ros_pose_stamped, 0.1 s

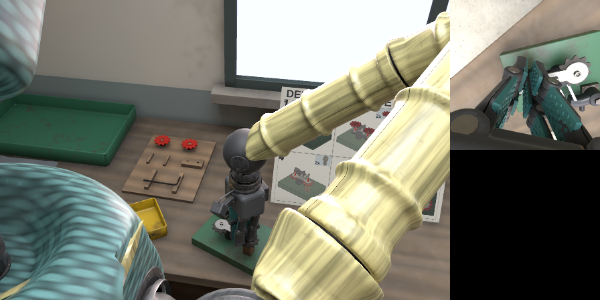R 529 -178 96, 0 0 -100, 82 57 0, 7. Camera -182 -251 897, 77 12 -62, 15 -99 -1
pose: {position: {x: 0.5293, y: -0.1783, z: 0.0964}, orientation: {x: -0.466, y: -0.885, z: 0.001, w: 0.002}}
gripper: {position: 0.0069}

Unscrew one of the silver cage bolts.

pose: {position: {x: 0.5288, y: -0.1788, z: 0.0961}, orientation: {x: -0.431, y: -0.902, z: 0.001, w: 0.002}}
gripper: {position: 0.0000}
